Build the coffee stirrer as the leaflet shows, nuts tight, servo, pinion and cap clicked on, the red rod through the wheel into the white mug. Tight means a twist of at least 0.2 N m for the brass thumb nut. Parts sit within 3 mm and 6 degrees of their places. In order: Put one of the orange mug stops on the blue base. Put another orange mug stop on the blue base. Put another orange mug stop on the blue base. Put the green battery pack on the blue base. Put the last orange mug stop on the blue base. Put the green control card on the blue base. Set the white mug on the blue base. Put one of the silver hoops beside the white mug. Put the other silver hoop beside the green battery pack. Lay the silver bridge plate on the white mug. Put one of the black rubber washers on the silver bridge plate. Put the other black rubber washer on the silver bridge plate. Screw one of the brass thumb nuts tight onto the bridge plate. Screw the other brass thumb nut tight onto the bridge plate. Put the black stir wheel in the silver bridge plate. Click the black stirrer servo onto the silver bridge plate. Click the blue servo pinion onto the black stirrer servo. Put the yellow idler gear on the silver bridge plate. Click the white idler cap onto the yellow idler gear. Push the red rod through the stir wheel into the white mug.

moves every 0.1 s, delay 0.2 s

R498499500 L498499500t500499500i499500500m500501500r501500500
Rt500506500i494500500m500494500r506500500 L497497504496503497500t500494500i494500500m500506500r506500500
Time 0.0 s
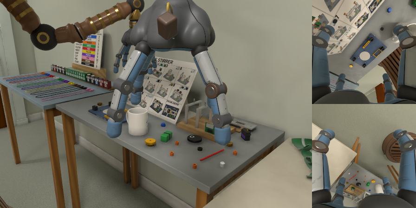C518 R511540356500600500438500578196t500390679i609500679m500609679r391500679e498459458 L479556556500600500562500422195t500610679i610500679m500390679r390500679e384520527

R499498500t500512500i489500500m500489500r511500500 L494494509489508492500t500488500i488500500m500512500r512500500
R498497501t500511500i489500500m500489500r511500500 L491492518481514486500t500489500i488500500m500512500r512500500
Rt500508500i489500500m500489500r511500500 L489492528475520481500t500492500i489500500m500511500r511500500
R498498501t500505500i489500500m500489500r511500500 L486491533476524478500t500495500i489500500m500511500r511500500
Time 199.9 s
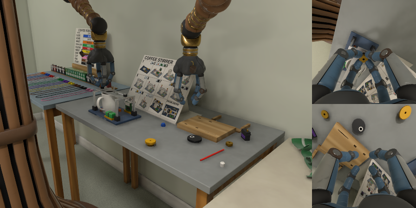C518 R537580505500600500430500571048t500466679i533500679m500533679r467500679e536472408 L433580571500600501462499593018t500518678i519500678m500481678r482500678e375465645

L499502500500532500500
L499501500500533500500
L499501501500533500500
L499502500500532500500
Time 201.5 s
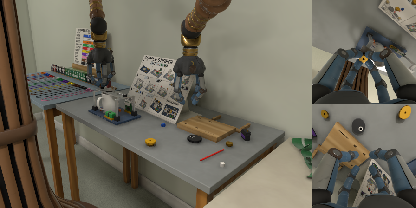C518 R537580505500600500430500571048t500466679i533500679m500533679r467500679e536472408 L433580571500600500588500547018t500518678i519500678m500480678r482500678e403436638

Lt500501500i501500500
Lt500502500i502500500m500499500r499500500
L499501500500498500500t500502500i502500500m500498500r498500500e495506503
L498500500500483500500t500505500i505500500m500496500r496500500e478520511
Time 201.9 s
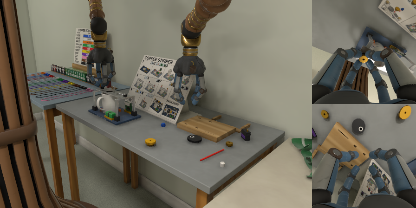C518 R537580505500600500430500571048t500466679i533500679m500533679r467500679e536472408 L433580571500600500588500547022t500519678i521500678m500478678r480500678e401438639

L498500500500467499500t500505500i504500500m500495500r495500500
L498500500500458499500
L498500499500453500500t500502500m500499500
L498500499500449500500e469536506
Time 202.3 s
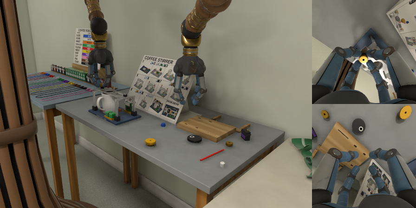C518 R537580505500600500430500571048t500466679i533500679m500533679r467500679e536472408 L433580571500600500567500574031t500525678i525500678m500474678r476500678e393445642

L499500499500448500500
L499500500500448500500
L499500500501448500500
L498500500501448500500e471538495
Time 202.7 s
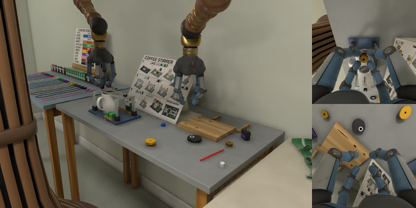C518 R537580505500600500430500571048t500466679i533500679m500533679r467500679e536472408 L433580571500600500495500600033t500526678i526500678m500474678r474500678e379461645

L498500500501448499500
L499500500501448499500
L499500499500448500500e473541486
L499500500500448500500
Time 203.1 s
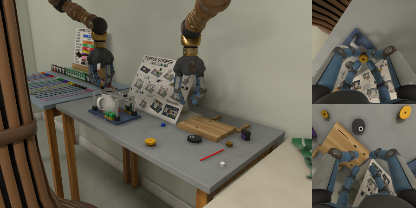C518 R537580505500600500430500571048t500466679i533500679m500533679r467500679e536472408 L433580571500600500424500565033t500526678i526500678m500474678r474500678e365479643

L499500500501448500500
L498500500501450500500
L498500499501455500500e486526484
L499500499501459500500
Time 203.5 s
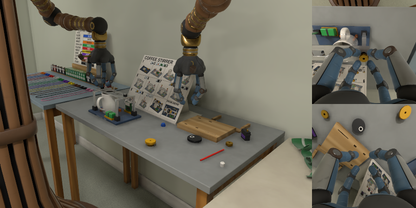C518 R537580505500600500430500571048t500466679i533500679m500533679r467500679e536472408 L433580571499600500401499490033t500526678i526500678m500474678r474500678e352497635

L499500500501456500500e485529478
L499500500501451499500
L498500500501449500500
L498500499500448500500e486538462
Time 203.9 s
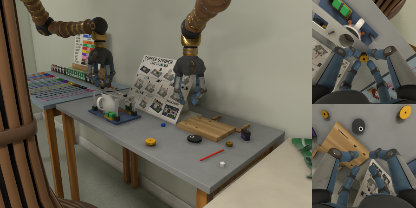C518 R537580505500600500430500571048t500466679i533500679m500533679r467500679e536472408 L433580571499600500431499428033t500526678i526500678m500474678r474500678e345511626

L499500499501448500500
L499500500501448500500
L499500500501448500500
L498501500501449500500
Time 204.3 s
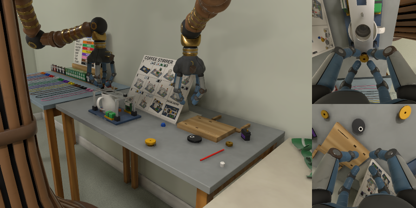C518 R537580505500600500430500571048t500466679i533500679m500533679r467500679e536472408 L433580571500600499504499400033t500526678i526500678m500474678r474500678e338528608

L498501499501466500500
L499500499501488500500e502504491
L499500500
hold
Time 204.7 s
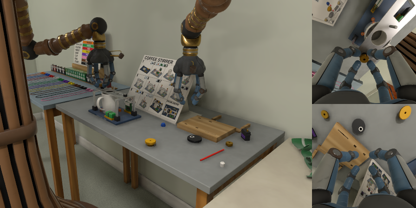C518 R537580505500600500430500571048t500466679i533500679m500533679r467500679e536472408 L433580570500600499561499421033t500526678i526500678m500474678r474500678e334540589

hold
hold
L498499499500500500500
hold
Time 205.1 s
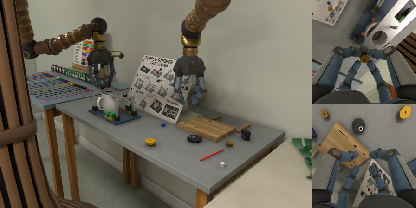C518 R537580506500600500430500571048t500466679i533500679m500533679r467500679e536472408 L433580571500600500561500421033t500526678i526500678m500474678r474500678e335539589

hold
Lr501500500
Lt500496500i496500500m500504500r504500500
hold
Lt500496500i496500500m500504500r504500500
Lt500496500i496500500m500504500r505500500
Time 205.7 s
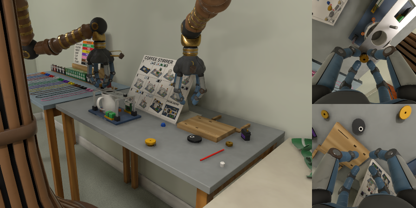C518 R537580505500600500430500571048t500466679i533500679m500533679r467500679e536472408 L433580571500600500561500421031t500525678i525500678m500474678r475500679e335539589

Lt500496500i496500500m500504500
Lt500501500i496500500m500504500r505500500
Lt500499499i497501499m500502499r503500498
Lt500492496i490501494m500510494r511500493
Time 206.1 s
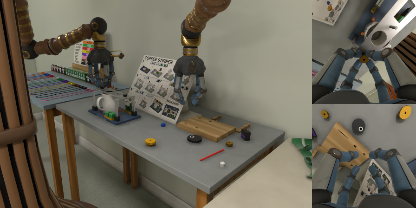C518 R537580505500600500430500571048t500466679i533500679m500533679r467500679e536472408 L433580570500600500561500421022t500520679i521499679m500479679r479500679e335539589

Lt500486493i482500489m500517490r519500489
L498500500500501500500t500485492i479500487m500520488r522500487
L498499500500518500500
L498499500500539500500
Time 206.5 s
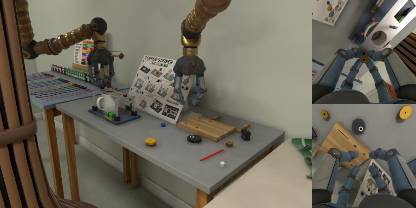C518 R537580505500600500430500571048t500466679i533500679m500533679r467500679e536472408 L433580570500600500561500421019t500519678i519500678m500481678r481500678e335539589

L499499500500549500500m501519489
L499499500500552500500e511467548
L499499500499552500500
L498499500499552500500
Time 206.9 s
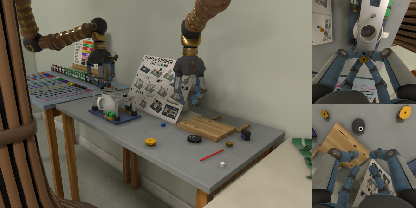C518 R537580505500600500430500571048t500466679i533500679m500533679r467500679e536472408 L433580570499600501506501400018t500519678i519499678m499481678r481500678e337532602

L498499500499552500500e516460541
L498499500499552500500
L499499501499551500500
L499499500499551500500
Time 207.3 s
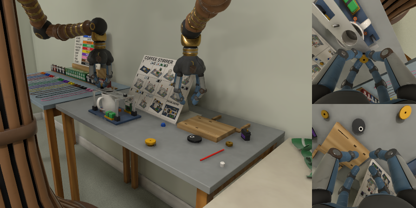C518 R537580505500600500430500571048t500466679i533500679m500533679r467500679e536472408 L433580570499600501433500426018t500519678i519499678m499481678r481500678e343515621

L498499500499552500500e524457528
L498499500499552500500
L499499500499551500500
L499499500499551500500
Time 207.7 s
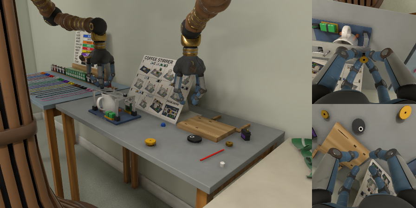C518 R537580505500600500430500571048t500466679i533500679m500533679r467500679e536472408 L433580570500600501400500497018t500519678i519499678m499481678r481500678e353497635

L498499500499551500500e529457514
L498499500500551500500
L499499500500551500500i480502488
L499499500499551500500
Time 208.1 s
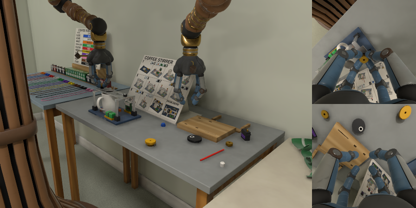C518 R537580505500600500430500571048t500466679i533500679m500533679r467500679e536472408 L433580570500600501428500569018t500519678i519499678m499481678r481500678e365479643

L498499500499551500500e532458502
L498499501500551500500
L499499500500551500500
L499499500500551500500
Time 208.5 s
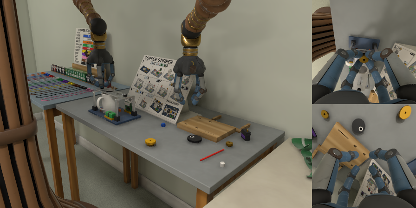C518 R537580505500600500430500571048t500466679i533500679m500533679r467500679e536472408 L433580570500600500499500600018t500519678i519500678m500481678r481500678e379461645

L498499500500551500500
L498499500500551500500
L498499501500551500500
L498499501500550501500
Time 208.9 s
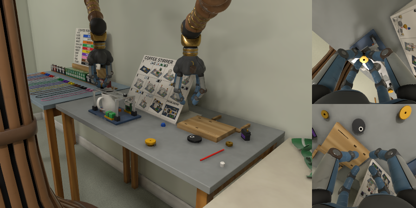C518 R537580505500600500430500571048t500466679i533500679m500533679r467500679e536472408 L433580570501600500571499571018t500519678i519500678m500481678r481500678e394446642

L499499500500534501500e528474484
Lr520501488
hold
hold
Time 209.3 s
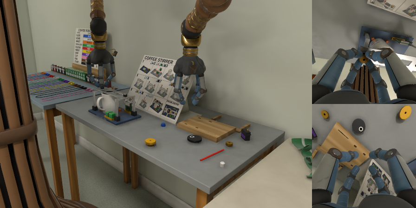C518 R537580505500600500430500571048t500466679i533500679m500533679r467500679e536472408 L433580570500600500598500518018t500519678i519500678m500481678r481500678e407433635

L498499500500500500500t500488493i483501490m500516491r518501490e497503502
L498498500t500495497i493500496m500507496r508501496e494503504
Lt500501500i501500500m500499500r499500500e495503503
Lt500501500
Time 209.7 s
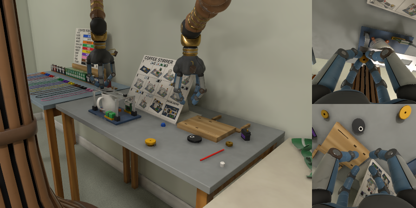C518 R537580505500600500430500571048t500466679i533500679m500533679r467500679e536472408 L433580570500600500598500518018t500519678i519500678m500481678r481500678e407433636

Lt500501500i501500500m500499500r498500500
L499499500500497500500t500502499i501500499m500498499r498500499
L499499500500485500500t500503499i503500499m500496499r497500499e484515509
L498500500500471499500t500503500m500497500r497500500
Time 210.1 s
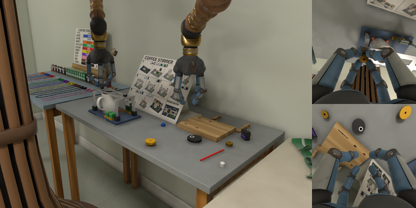C518 R537580505500600500430500571048t500466679i533500679m500533679r467500679e536472408 L433580571500600500598500519023t500521678i521500679m500479678r479500679e405434636

L498500500500464499500i503500501
L498500500500457500500t500502501i502500501m500498501r498500501
L499500499500449500500i502500501
L499500499500445499500
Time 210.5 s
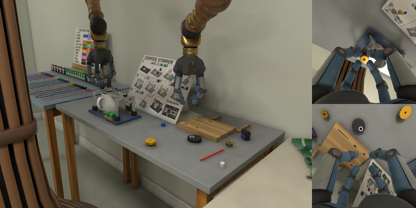C518 R536580505500600500430500571048t500466679i533500679m500533679r467500679e536472408 L433580571500600500580500561029t500524678i524500678m500476678r476500678e396443641

L499500499500445499500r499500500e467539504
L498500500500445500500t500501500
L498500500501444500500i501500500
L499501500501444500500
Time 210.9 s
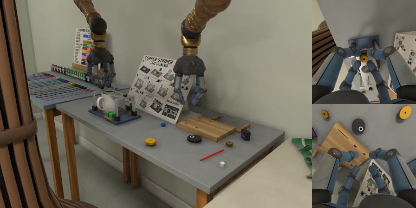C518 R537580505500600500430500571048t500466679i533500679m500533679r467500679e536472408 L433580570500600500507500600031t500526679i525500679m500475678r475500679e380459645

L499500500500445500500
L499500500500445500500
L499500499501445500500e473543485
L499500499501445500500
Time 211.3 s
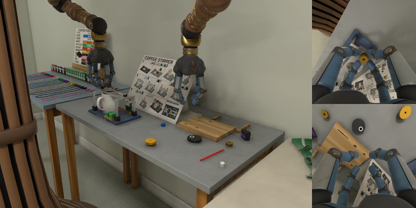C518 R537580505500600500430500571048t500466679i533500679m500533679r467500679e536472408 L433580571500600500429500570032t500526679i526500679m500475678r474500679e364479643

L499500499501446500500
L499500500501451500500e479536479
L498500500501457500500e487523485
L499500500501458499500
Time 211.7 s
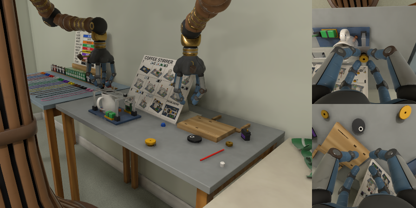C518 R537580505500600500430500571048t500466679i533500679m500533679r467500679e536472408 L433580570499600500400499493032t500526679i526500679m500475678r474500679e351499634

L499500500501453499500e484533475
L498500499500448500500
L499500499500445500500
L499500499501445500500
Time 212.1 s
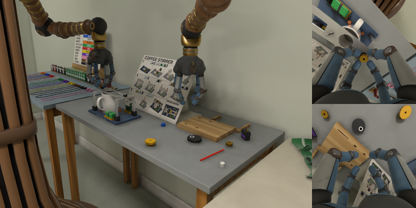C518 R537580505500600500430500571048t500466679i533500679m500533679r467500679e536472408 L433580570500600500429500430032t500526679i526500679m500475678r474500679e344512625

L498500500501445500500e489536455
L499500500501445500500
L499500500501445500500
L499501499501450500500
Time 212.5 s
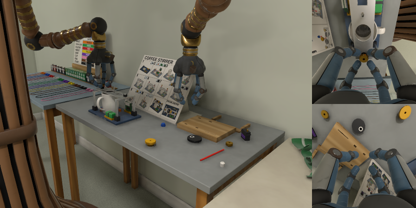C518 R537580505500600500430500571048t500466679i533500679m500533679r467500679e536472408 L433580570500600499507499400032t500526679i526500679m500475678r474500679e337529605

L499500499501471500500
L499500500501491500500
hold
L498500500
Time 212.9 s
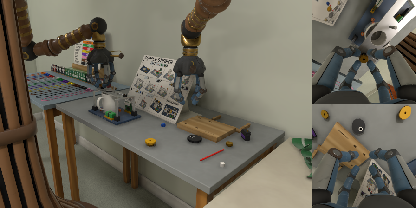C518 R537580505500600500430500571048t500466679i533500679m500533679r467500679e536472408 L433580570500600499561499421032t500526679i526500679m500475678r474500679e335541587

Lt500497500i497500500m500502500r503500500
Lt500496500i495500500m500504500r504500500
Lt500496500r505500500
Lt500496500i495500500m500504500r505500500
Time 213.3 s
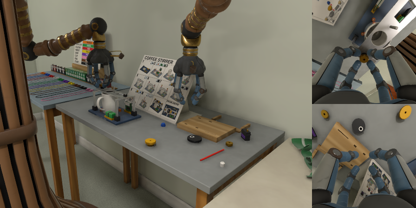C518 R537580505500600500430500571048t500466679i533500679m500533679r467500679e536472408 L433580570500600500561500421030t500525679i525500679m500475678r475500679e335541587

Lt500496500i495500500m500504500r505500500
Lt500496500i495500500m500504500r505500500
Lt500499500i498500499m500501500r502500499
Lt500494496i490500494m500509495r510500494
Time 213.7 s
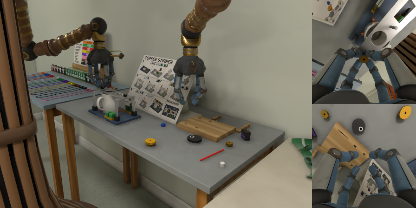C518 R537580505500600500430500571048t500466679i533500679m500533679r467500679e536472408 L433580570500600500561500421021t500520679i520500680m500479679r480500679e335541587

Lt500489493i482500489m500517490r518500489
Lt500486491i478500486m500521487r522500486
L499500500500505500500t500487492i479500487r521500487
L498499500500525500500t500487493
L498499500500544500500e505475544
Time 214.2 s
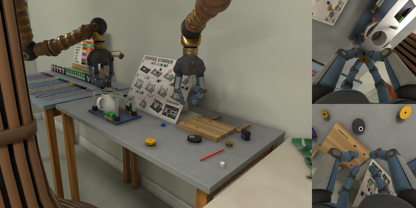C518 R537580505500600500430500571048t500466679i533500679m500533679r467500679e536472408 L433580570500600500561500421018t500519678i519500678m500481678r481500678e335541587

L499499500499552500500
L499499500499553500500
L499499500499553500500
L499499500499553500500
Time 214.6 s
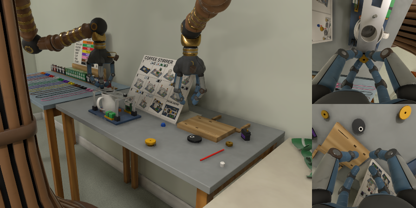C518 R537580505500600500430500571048t500466679i533500679m500533679r467500679e536472408 L433580570499600500509500400018t500519678i519500678m500481678r482500678e337531602

L498499500499552499500e517459542
L498499500499552499500
L498499500499553500500
L499499500499553500500
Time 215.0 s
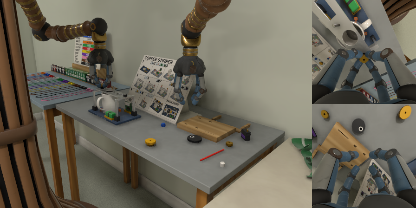C518 R537580505500600500430500571048t500466679i533500679m500533679r467500679e536472408 L433580570500600501434500425018t500519678i519500678m500481678r482500678e343515622

L499499500499552500500
L499499500499552500500e527456523
L498499500500553500500
L498499500500552500500
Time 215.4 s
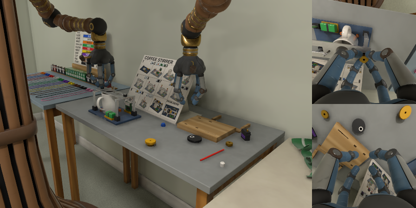C518 R537580505500600500430500571048t500466679i533500679m500533679r467500679e536472408 L433580570500600501400500496018t500519678i519500678m500481678r482500678e353497635

L499499500499552500500
L499499500499552500500
L498499500500552500500e533458507
L498499500500552500500
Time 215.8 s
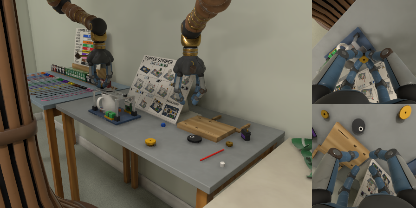C518 R537580505500600500430500571048t500466679i533500679m500533679r467500679e536472408 L433580570500600501429500570018t500519678i519500678m500481678r482500678e365478643

L499499500499552500500
L499499500499552500500
L498499500500552500500e536460494
L498499500500552500500
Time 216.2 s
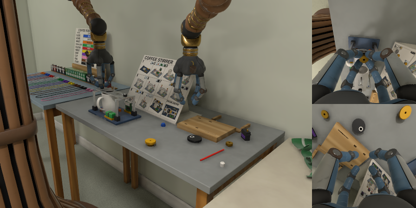C518 R537580505500600500430500571048t500466679i533500679m500533679r467500679e536472408 L433581570500600500502500600018t500519678i519500678m500481678r482500678e380461645

L499499500500552500500
L499499500500552500500
L498499500500552500500
L498499500500547500500
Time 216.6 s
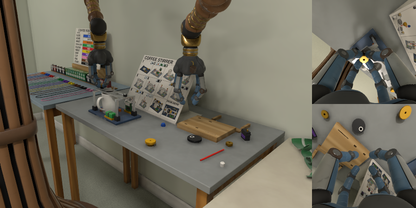C518 R537580505500600500430500571048t500466679i533500679m500533679r467500679e536472408 L433581570501600500574500567018t500519678i519500678m500481678r482500678e395444641

L499499500500528501500
hold
hold
hold
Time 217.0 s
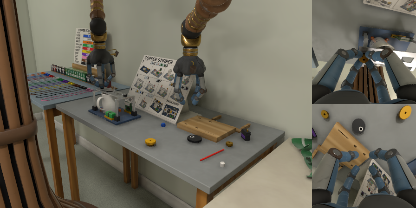C518 R537580505500600500430500571048t500466679i533500679m500533679r467500679e536472408 L433581570500600500600500509018t500519678i519500678m500481678r482500678e408432635

hold
hold
Lt500491495i485501492m501514493r515500492
L498498500t500497499i496500498m500504498r505500498e494503504
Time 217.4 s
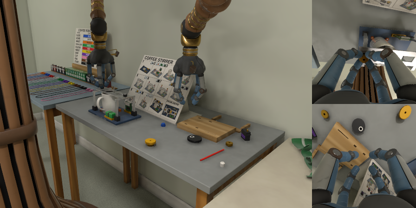C518 R537580505500600500430500571048t500466679i533500679m500533679r467500679e536472408 L433581570500600500600500509018t500519678i519500678m500481678r482500678e408432635

Lt500501500i501500500m500499500r499500500
Lt500501500r499500500
Lt500502499i501500499m500499499r498500499
L499499500500498499500t500502499i502500499m500498499r498500499e495503503
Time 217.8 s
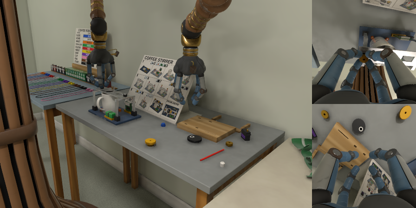C518 R537580505500600500430500571048t500466679i533500679m500533679r467500679e536472408 L433580570500600500600500509020t500520679i520500679m500480678r480500679e407433636

L499499500500485499500t500504500i504500500m500496500r497500500e481516511
L498500500500471500500t500503500i503500500m500497500r497500500
L498500500500464500500i503500500r497500500
L498500500500456500500t500501500i502500500m500499500
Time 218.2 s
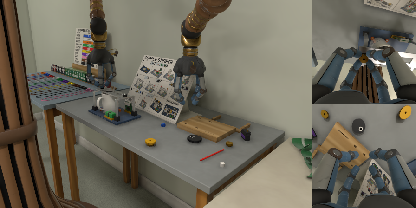C518 R537580505500600500430500571048t500466679i533500679m500533679r467500679e536472408 L433580570500600500598500519026t500523678i523500678m500477678r478500678e403436638

L499500500500449500500t500501501i502500501m500498501
L499500500500446499500t500501501r499500501
L498500499500445499500
L498500499501444500500
